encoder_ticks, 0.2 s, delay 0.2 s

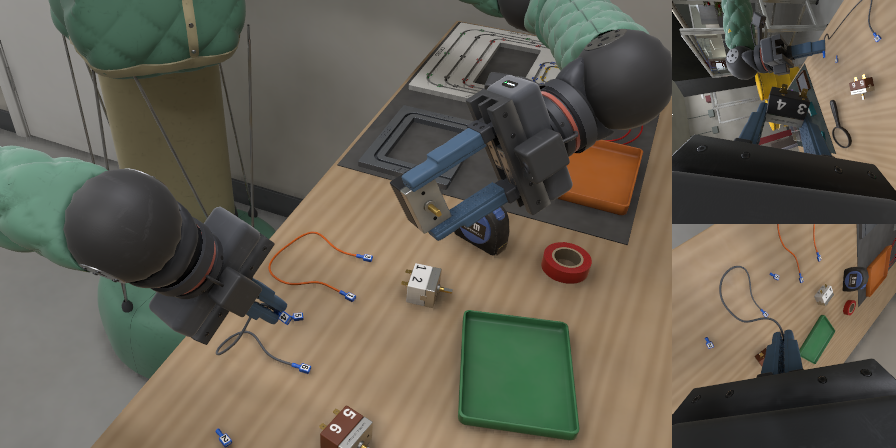R joints 82 24 -75 68 -69 82 -163, 940 -4 129, -18 56 -81, -38 72 59, 4. L joints 81 36 -66 69 133 -63 11, 1000 134 271, 11 -93 -36, 26 37 -89, 44. Torso joints 575. Camera 1431 -105 643, -73 26 -63, 33 94 0
2981,2321,1197,2826,1265,2984,188,4,2965,2461,1296,2836,3566,1331,2171,44,575

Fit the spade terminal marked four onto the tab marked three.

2932,2324,1295,2829,1381,2937,210,0,2935,2452,1339,2838,3625,1371,2221,34,575
